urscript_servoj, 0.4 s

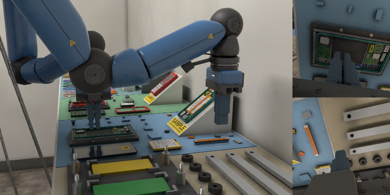R joints -2 25 89 0 -114 2, 569 -200 89, 0 0 -100, 0 -100 0, 0. L joints -47 -8 122 0 -113 -42, 276 0 38, 0 0 -100, 100 0 0, 8. Torso joints 699. Base. Camera 224 -891 314, 22 95 -22, 97 -23 0
servoj([-0.0336, 0.4284, 1.5562, -0.0008, -1.9859, 0.0333]) # right
rq_move(255) # right
servoj([-0.8284, -0.1429, 2.1220, 0.0045, -1.9782, -0.7412]) # left
rq_move(234) # left
set_torso([0.699])
set_base([0.000, 0.000, 0.0000])

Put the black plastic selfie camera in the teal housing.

servoj([-0.0331, 0.4275, 1.5561, -0.0006, -1.9849, 0.0328]) # right
servoj([-0.7166, -0.3730, 2.3126, -0.0015, -1.9429, -0.9195]) # left
rq_move(198) # left
set_base([0.000, 0.000, 0.0004])
